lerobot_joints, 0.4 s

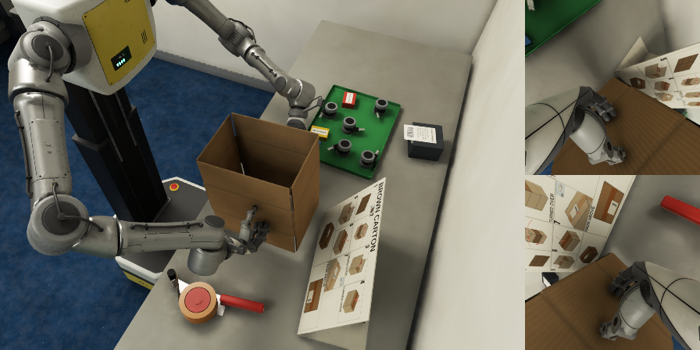R joints 49 58 -78 90 140 -27 71, 597 -165 975, -2 100 -1, 34 0 -94, 59, tips 12 13 134, 25 88 135, 6 89 135, -11 90 131. L joints 18 31 -30 98 76 -55 107, 594 73 974, 2 -100 0, -33 -1 94, 59, tips 12 -13 134, 25 -89 136, 6 -89 135, -11 -89 131. Torso joints 919. Base. Camera 871 -700 1992, -26 54 -80, 90 43 -1
{"right_j1.pos": 49.3, "right_j2.pos": 58.3, "right_j3.pos": -78.4, "right_j4.pos": 89.9, "right_j5.pos": 140.0, "right_j6.pos": -27.3, "right_j7.pos": 70.7, "right_grip.pos": 57, "right_thumb_x.pos": 12.4, "right_thumb_y.pos": 12.9, "right_thumb_z.pos": 134.3, "right_index_x.pos": 24.8, "right_index_y.pos": 88.3, "right_index_z.pos": 135.1, "right_middle_x.pos": 6.3, "right_middle_y.pos": 88.7, "right_middle_z.pos": 135.4, "right_ring_x.pos": -11.2, "right_ring_y.pos": 89.5, "right_ring_z.pos": 131.0, "left_j1.pos": 18.4, "left_j2.pos": 31.3, "left_j3.pos": -30.2, "left_j4.pos": 98.0, "left_j5.pos": 75.8, "left_j6.pos": -55.3, "left_j7.pos": 106.5, "left_grip.pos": 57, "left_thumb_x.pos": 12.5, "left_thumb_y.pos": -13.5, "left_thumb_z.pos": 134.4, "left_index_x.pos": 25.4, "left_index_y.pos": -88.8, "left_index_z.pos": 135.9, "left_middle_x.pos": 6.4, "left_middle_y.pos": -88.9, "left_middle_z.pos": 135.3, "left_ring_x.pos": -11.4, "left_ring_y.pos": -89.5, "left_ring_z.pos": 131.5, "t1.pos": 918.9, "forward.pos": 0.0, "left.pos": 0.0, "turn_left.pos": 0.0}

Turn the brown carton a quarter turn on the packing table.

{"right_j1.pos": 49.0, "right_j2.pos": 54.3, "right_j3.pos": -79.0, "right_j4.pos": 84.0, "right_j5.pos": 140.9, "right_j6.pos": -31.4, "right_j7.pos": 72.5, "right_grip.pos": 56, "right_thumb_x.pos": 12.4, "right_thumb_y.pos": 14.4, "right_thumb_z.pos": 133.6, "right_index_x.pos": 24.8, "right_index_y.pos": 89.0, "right_index_z.pos": 135.4, "right_middle_x.pos": 6.8, "right_middle_y.pos": 88.7, "right_middle_z.pos": 136.9, "right_ring_x.pos": -11.2, "right_ring_y.pos": 90.0, "right_ring_z.pos": 131.0, "left_j1.pos": 20.2, "left_j2.pos": 29.2, "left_j3.pos": -31.9, "left_j4.pos": 92.6, "left_j5.pos": 77.5, "left_j6.pos": -57.0, "left_j7.pos": 106.9, "left_grip.pos": 58, "left_thumb_x.pos": 12.5, "left_thumb_y.pos": -12.5, "left_thumb_z.pos": 134.4, "left_index_x.pos": 24.6, "left_index_y.pos": -88.3, "left_index_z.pos": 135.7, "left_middle_x.pos": 5.8, "left_middle_y.pos": -90.5, "left_middle_z.pos": 136.2, "left_ring_x.pos": -11.4, "left_ring_y.pos": -89.3, "left_ring_z.pos": 131.5, "t1.pos": 919.3, "forward.pos": 0.0, "left.pos": 0.1, "turn_left.pos": 0.0}
